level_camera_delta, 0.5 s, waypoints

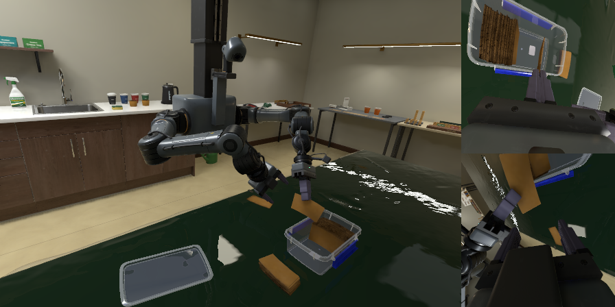R 190 409 767, 60 68 42, -59 73 -34, 76. L 303 436 775, 4 79 -61, -74 -39 -55, 1. Base. Camera 606, 2 34 94, 100 -6 0

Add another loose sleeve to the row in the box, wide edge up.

R452493481 L540511433525495470499 B500500500
